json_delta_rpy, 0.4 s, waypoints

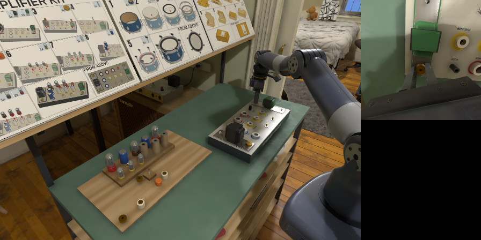R 660 -315 73, -1 0 -100, -62 78 1, 24. Base. Camera -27 611 647, 71 -46 -54, -56 -83 -2

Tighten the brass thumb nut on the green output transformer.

{"arm": {"position": {"x": 0.4, "y": 1.8, "z": 0.7}, "rotation": {"roll": -0.5, "pitch": 0.4, "yaw": -53.4}, "grip": 0.11}, "base": {"forward": 0.4, "left": 0.6, "turn_left": 0.0}}
